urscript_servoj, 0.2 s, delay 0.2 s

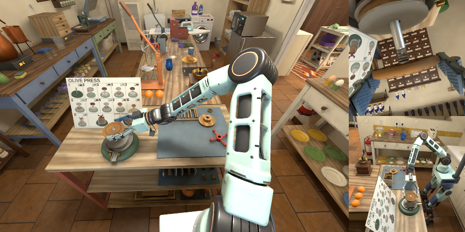R joints 24 53 49 116 78 32 27, 465 377 146, 6 94 -34, -100 7 0, 100. Torso joints 397. Base. Camera 2 128 657, 72 -6 -70, -9 -100 0
servoj([0.4196, 0.9286, 0.8531, 2.0187, 1.3632, 0.5578, 0.4793])
rq_move(71)
set_torso([0.397])
set_base([0.000, 0.000, 0.0000])

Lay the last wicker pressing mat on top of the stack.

servoj([0.4002, 1.0677, 0.8152, 1.9915, 1.3906, 0.5279, 0.3361])
rq_move(90)
